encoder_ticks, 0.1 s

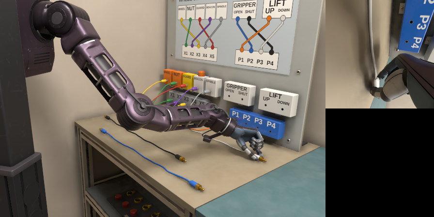R joints -9 36 38 67 -17 -46 1, 231 -710 11, -48 -60 -64, 78 -62 0, 5, tips 13 25 104, 13 50 106, 5 36 62, -8 34 56, -18 33 50. Torso joints 759. Base. Camera -652 -627 408, 93 25 -28, 26 -97 1
1951,2463,2477,2815,1850,1521,2062,5,13,25,104,13,50,106,5,36,62,-8,34,56,-18,33,50,759,0,0,2048

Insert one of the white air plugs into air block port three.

1951,2463,2477,2815,1850,1522,2062,0,13,30,103,14,44,103,5,36,61,-9,34,55,-18,33,49,759,0,0,2048
